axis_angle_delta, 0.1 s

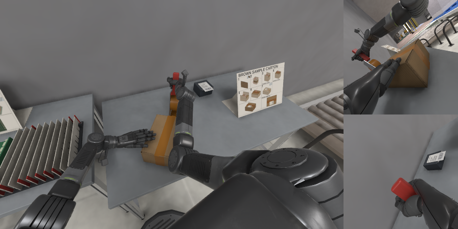R 675 -401 257, 92 36 -14, 33 -92 -23, 0, tips 27 52 113, 21 43 90, 6 32 76, -9 27 73, -20 29 74. L 470 -104 47, -8 -43 -90, 18 88 -44, 30, tips 56 -104 74, 27 -143 96, 5 -154 102, -17 -145 97, -40 -123 85. Base. Head -32 46. Camera 62 -44 701, 58 -37 -72, -53 -85 0

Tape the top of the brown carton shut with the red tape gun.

right position: 0.0 0.2 1.8; rotation: 0.56 0.81 -0.17 2.3; thumb: 0.4 1.4 -0.8; index: -0.1 -0.6 -0.5; middle: 0.0 0.0 -0.5; ring: 0.0 0.0 -0.3; little: 0.1 -0.4 -0.8
left position: 0.0 0.3 -1.1; rotation: 0.99 0.02 0.16 2.8; gripper: 1.5; thumb: 0.1 0.0 0.0; index: -0.2 0.6 0.6; middle: -0.2 0.7 0.7; ring: -0.1 0.3 0.3; little: 0.1 0.0 0.0
base: 0.0 0.0 0.0
head: 0.1 0.0
